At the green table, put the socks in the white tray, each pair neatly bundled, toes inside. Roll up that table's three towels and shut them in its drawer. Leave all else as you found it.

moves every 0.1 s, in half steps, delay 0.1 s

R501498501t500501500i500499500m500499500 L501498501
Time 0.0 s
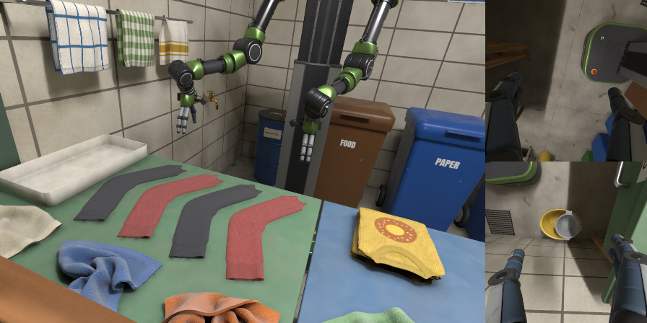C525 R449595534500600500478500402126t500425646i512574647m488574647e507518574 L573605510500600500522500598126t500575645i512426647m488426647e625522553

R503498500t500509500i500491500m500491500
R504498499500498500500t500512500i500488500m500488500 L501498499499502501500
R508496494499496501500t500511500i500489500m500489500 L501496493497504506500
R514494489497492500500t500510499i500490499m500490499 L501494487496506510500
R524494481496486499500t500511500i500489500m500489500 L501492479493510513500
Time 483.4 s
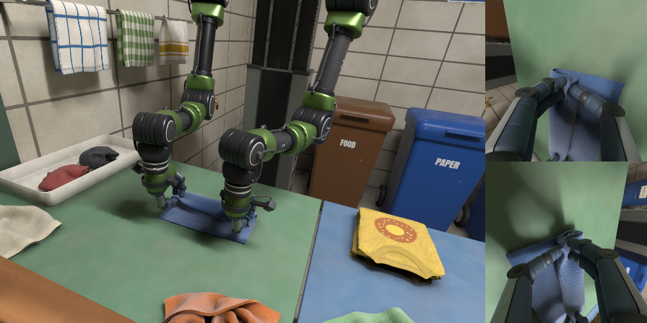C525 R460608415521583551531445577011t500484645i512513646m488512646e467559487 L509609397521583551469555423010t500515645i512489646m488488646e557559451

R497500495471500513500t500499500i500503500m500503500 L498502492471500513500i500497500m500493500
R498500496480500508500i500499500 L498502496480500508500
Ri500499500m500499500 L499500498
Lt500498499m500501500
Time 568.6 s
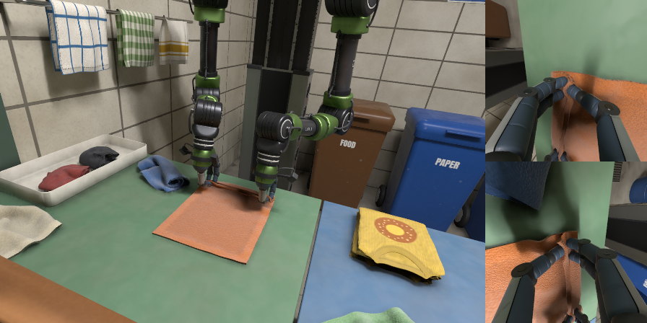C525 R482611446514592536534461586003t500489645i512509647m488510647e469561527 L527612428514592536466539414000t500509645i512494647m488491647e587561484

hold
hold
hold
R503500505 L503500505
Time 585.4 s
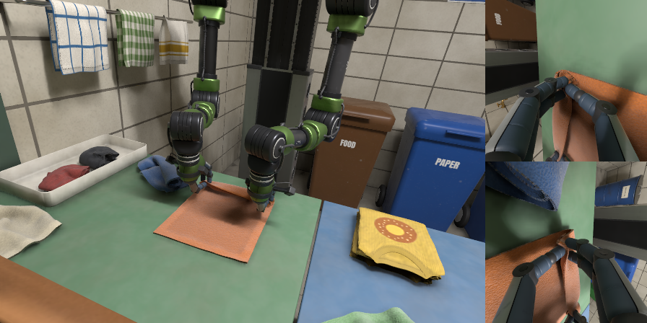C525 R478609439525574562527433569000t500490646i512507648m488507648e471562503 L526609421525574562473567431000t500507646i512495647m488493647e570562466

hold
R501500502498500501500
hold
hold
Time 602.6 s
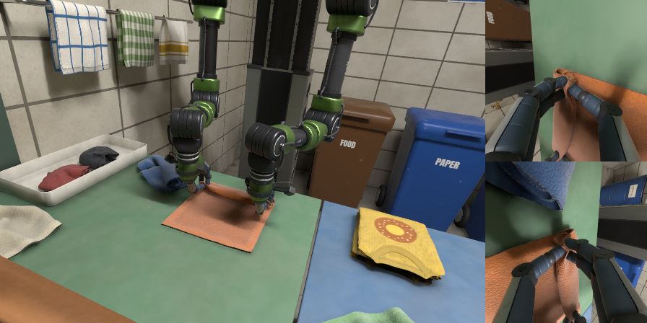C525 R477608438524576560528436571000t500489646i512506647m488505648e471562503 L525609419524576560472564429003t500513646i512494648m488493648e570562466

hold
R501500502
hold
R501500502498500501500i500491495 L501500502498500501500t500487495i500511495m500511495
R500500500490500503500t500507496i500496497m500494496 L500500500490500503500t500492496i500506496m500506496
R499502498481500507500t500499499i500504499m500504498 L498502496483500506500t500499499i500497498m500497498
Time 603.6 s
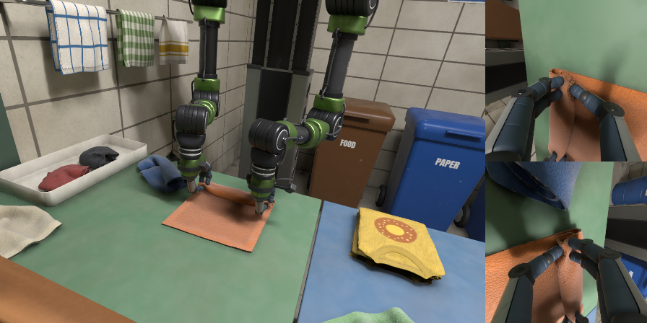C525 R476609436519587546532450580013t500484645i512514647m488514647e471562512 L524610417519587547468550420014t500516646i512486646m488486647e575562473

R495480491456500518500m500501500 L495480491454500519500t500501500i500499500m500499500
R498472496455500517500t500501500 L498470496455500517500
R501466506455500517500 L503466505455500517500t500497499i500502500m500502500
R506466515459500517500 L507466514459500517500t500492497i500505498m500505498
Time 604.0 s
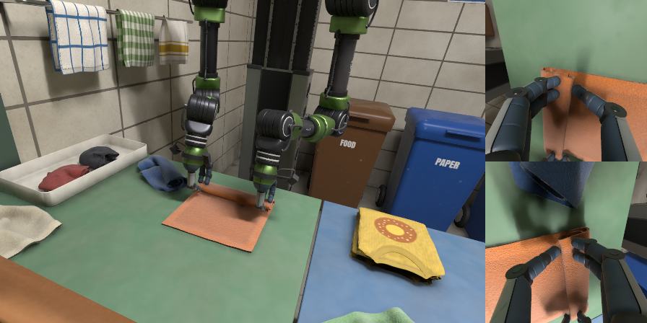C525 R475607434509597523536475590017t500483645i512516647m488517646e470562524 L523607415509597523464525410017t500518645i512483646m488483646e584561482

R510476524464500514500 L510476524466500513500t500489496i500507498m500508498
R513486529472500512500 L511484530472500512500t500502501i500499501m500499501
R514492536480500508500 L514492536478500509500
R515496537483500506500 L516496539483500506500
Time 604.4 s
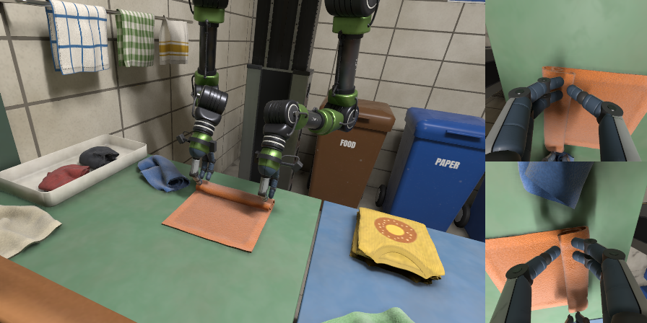C525 R477603437501600504537496593016t500483645i512516647m488516646e466559536 L525604418502600504463505407008t500512644i512487646m488487646e595558490

R515498537488500504500 L515498537489500506500m500498500
R512500532 L514500531
R507500523 L509500522496500502500
hold
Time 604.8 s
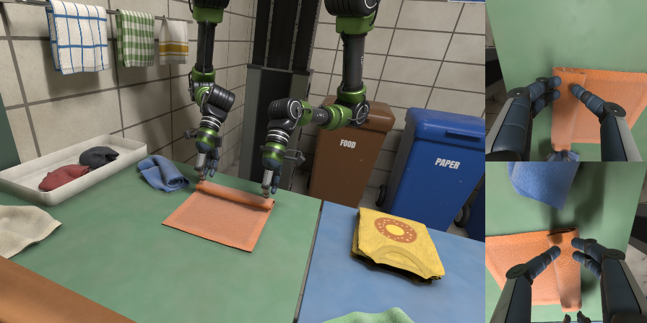C525 R479603443499600498537502593016t500483645i512516647m488516646e461557543 L527603424499600498463498407015t500517645i512484647m488484646e603555493

hold
hold
R501500502498500501500t500499500i500501500m500501500 Lt500501500i500499500m500499500
R504502507490500503500t500492500i500508500m500507500 L502504508493500504500t500508500i500492500m500492500
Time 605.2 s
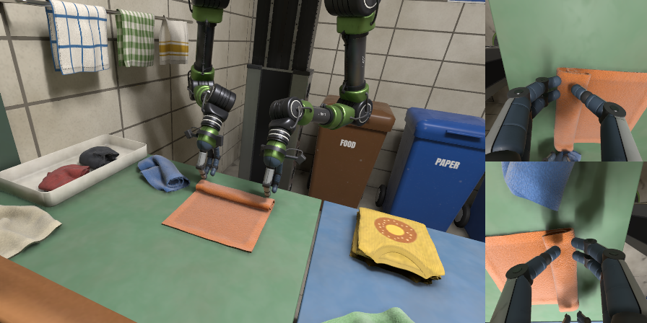C525 R479603444499600498537502593016t500483645i512516647m488516646e461556543 L527603424499600497463497407015t500517645i512484647m488484646e604554493

R506506512483500506500 L505508513483500506500t500508500
R506514517480500508500m500506500 L506514517480500508500
R506522515481500507500 L506520517481500507500
R503530510487500505500 L506530511487500505500
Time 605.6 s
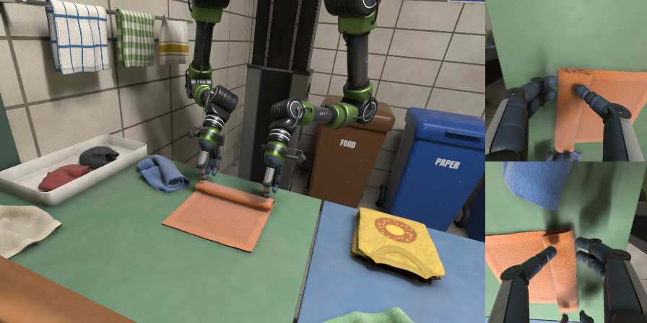C525 R480604445496599490537511592031t500475645i512523647m488523646e456554547 L528605426496599489464489408030t500524645i512477647m488477646e611552493

R502536504 L503536505
R500536500 L501538502
R500532500 L499532498
R500520500
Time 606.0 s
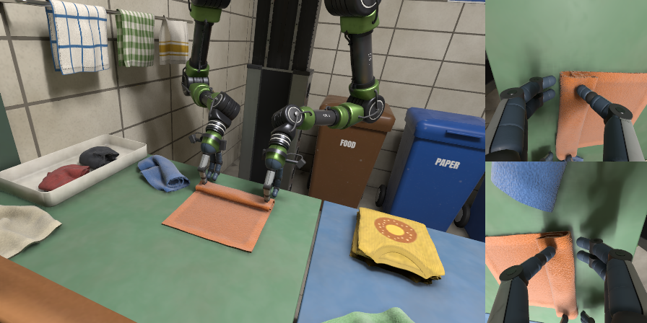C525 R480610446494599485537516592032t500475645i512524647m488524646e454553548 L528610427494599485464484408031t500525645i512476647m488476646e613551492

L500510500
hold
Lt500501500
R500502500
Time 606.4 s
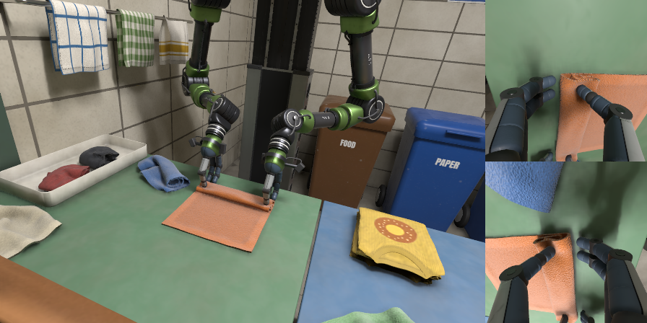C525 R480611446494599485537516592032t500475645i512524647m488524646e454553548 L528612427494599485464484408031t500525645i512476647m488476646e613551492

hold
Rt500505500i500494500m500495500 L499500498t500496500i500505500m500505500
R498498496 L498498496502500499500
R497498495502500499500 L497498495i500505500
R497496495t500505500i500494500m500495500 L500498496504500498500t500496500i500505500m500505500
R498496496504500500500t500505500i500494500m500495500 L500498496t500496500i500505500m500505500
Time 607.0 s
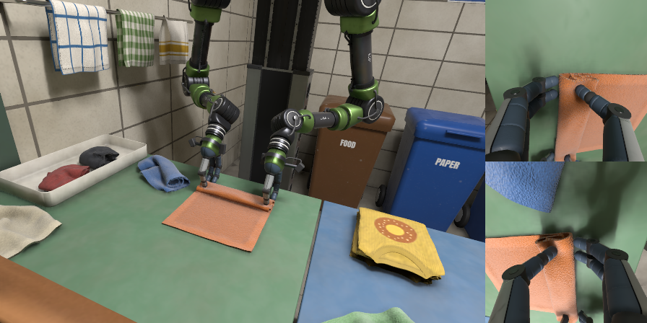C525 R480611445495599485537516592023t500479645i512519647m488519646e455554548 L528612426494599485464484408024t500522645i512481647m488481646e612551492

R499496498506500499500t500505500i500494500m500495500 L499496498506500499500t500496500i500505500m500505500
R499496498508500498500t500505500i500494500m500495500 L498496496506500499500t500496500i500506500m500505500
R499496498507500496500t500505500i500494500m500495500 L498496496508500498500t500496500i500506500m500505500
R500496496509500495500t500505500i500494500m500495500 L498498496509502495500t500496500i500506500m500505500
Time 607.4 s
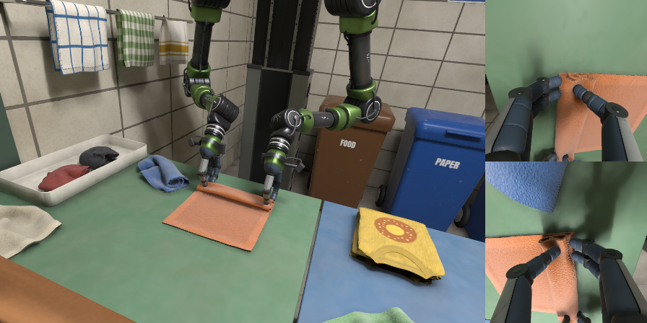C525 R480611445495599489537512592011t500484646i512512647m488514647e456554547 L528611426495599488464487408015t500518645i512487647m488486647e610552493

R498496496511500494500t500505500i500494500m500495500 L499498498512502496500t500495500i500506500m500505500
R498498496513500495500t500506500i500493499m500495500 L499498498513500495500t500495500i500507499m500506500
R499498498513500495500t500506500i500493499m500495500 L499498498513500495500t500499500i500508499m500506500
Rt500505499i500492498m500494499 L499498498511500494500i500507499m500507499
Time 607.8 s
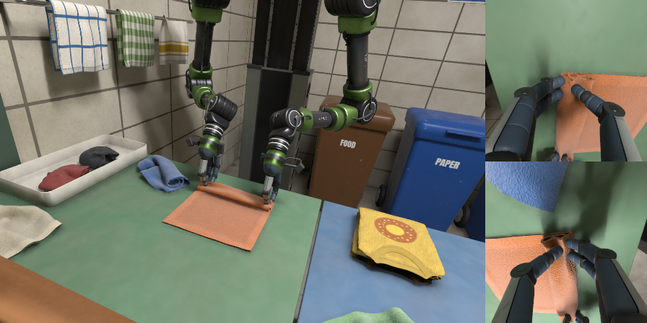C525 R479610444498600495537506593004t500488647i512508648m488509647e460556545 L528611425497600494463494407007t500515646i512492647m488491647e606554493

R500500500505500497500t500502498i500492498m500493499 Li500507499m500507499
R500500500t500502498i500496498m500493499 Lm500507499
R500500500502500499500m500493499 Lt500496499i500503499m500502499
Rt500508498i500494497m500496498 Lt500491497i500505497m500505497
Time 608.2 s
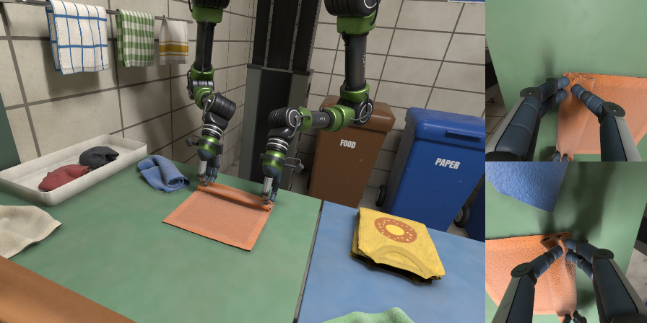C525 R480610444499600498537502593002t500486646i512506648m488506648e461556544 L528610425499600498463498407003t500517646i512497647m488496647e605554493

Rt500512496i500490496m500494496 Lt500487495i500508496m500507496
Rt500515494i500488495m500491495 Lt500487495i500509496
Rm500491495 Li500509496m500507497
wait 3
R498502501
hold
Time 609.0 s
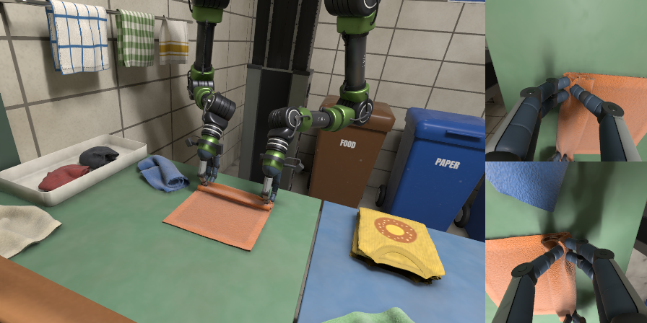C525 R479610444500600498537502593001t500488646i512506648m488506647e461556544 L528610425499600498463498407000t500514645i512497647m488498646e605554493

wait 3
R500500500502500499500 L500500500502500499500
R500498500505500497500 L500498500505500497500
R500494500510500497500 L500496500512500496500
R500490500515500494500 L500492500517500494500
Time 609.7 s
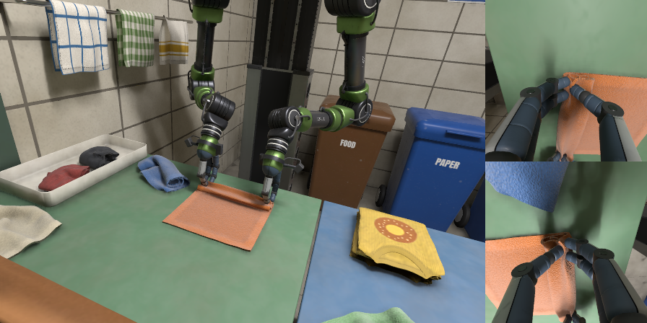C525 R479610444500600500537499593001t500488646i512506648m488506647e462557543 L528610425500600500463501407000t500514645i512497647m488498646e603555493

R500488500520500492500 L500488500520500492500
R500486500528500488500 L502486499526498489500
R498486501534500487500 L500484500532500488500
R499484498537500485500 L501484497536500486500
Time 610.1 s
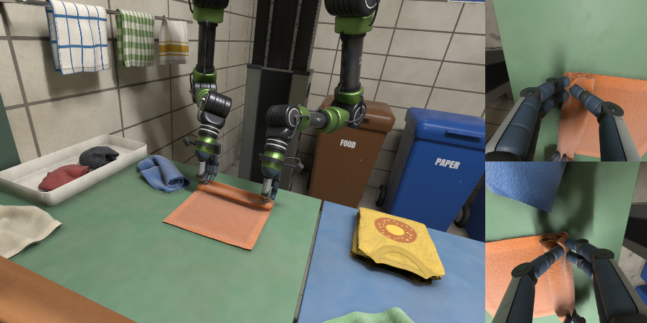C525 R480608445506599514537485592001t500488646i512506648m488506647e466559537 L528608426506599514464515408000t500514645i512497647m488498646e596558490

R499484498539500484500 L499484498539500484500
R498484496539500484500 L498484496539500484500
R498484496539500484500 L498484496541500483500
R497488495539500484500 L499488494541500483500
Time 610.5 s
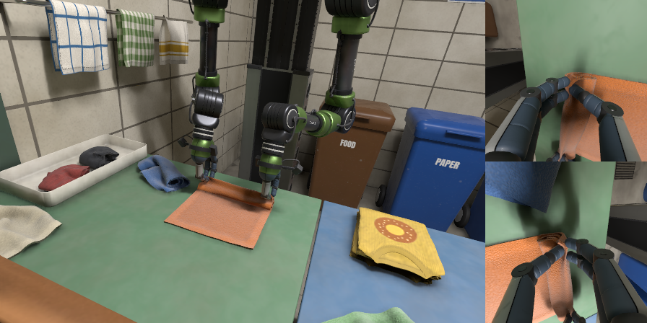C525 R479605444514593535535462586000t500489646i512507648m488506647e469561525 L528606426514593535466537414000t500513645i512497647m488498646e585561483

R497490495541500483500 L499490494541500483500
R497496495544500484500 L499496494541500483500
R496500493544500484500i500487494 L496500493543500482500
R496502493545498483500 L496502493545500483500
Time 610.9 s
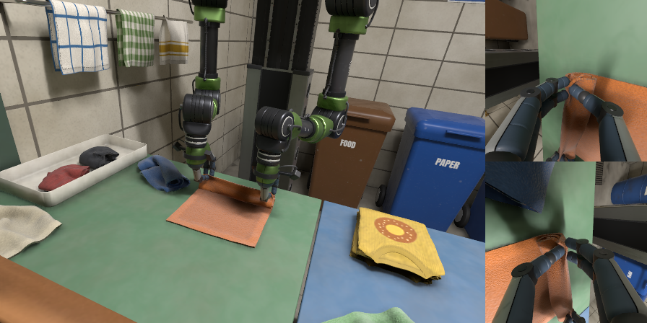C525 R479604444522580555530440574000t500489645i512507648m488506647e471562511 L528605425522581555470559425000t500513645i512497647m488497646e575562473

R496504493544500482500 L495504491545500483500
R495504491541500483500 L497504490541500483500
R494506489533500485500 L496506488534500487500
R494504483524500490500 L494504485524500490500
